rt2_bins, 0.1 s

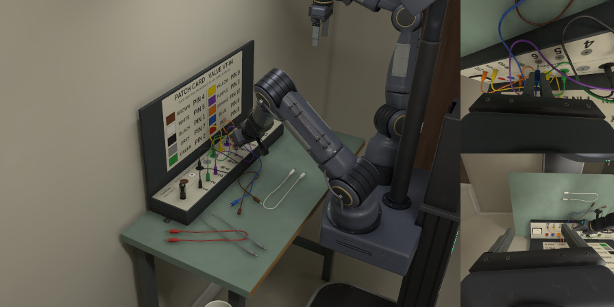R 393 -308 463, -1 0 -100, -10 100 0, 100. L 567 -30 107, 56 -31 -77, 47 88 0, 10. Base. Camera -248 1397 1110, 43 -73 -53, -86 -51 0

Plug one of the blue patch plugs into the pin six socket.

0 128 128 128 128 128 128 23 128 128 125 129 129 128 255 128 128 128
